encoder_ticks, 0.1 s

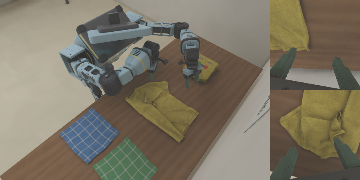R joints 139 9 -82 101 98 -92 70, 436 52 986, 16 9 -98, 41 -91 -2, 70. L joints 129 38 -83 89 -98 82 -145, 643 190 942, 36 -12 -93, 29 96 -1, 70. Torso joints 315. Base. Camera 879 -669 1903, -39 47 -79, 74 67 4
3635,2147,1111,3200,3164,1003,2842,70,3512,2479,1098,3059,936,2976,397,70,315,0,0,2048

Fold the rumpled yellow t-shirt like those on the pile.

3617,2093,1086,3174,3097,1058,2798,65,3478,2442,1094,2990,898,2898,349,65,315,0,0,2048
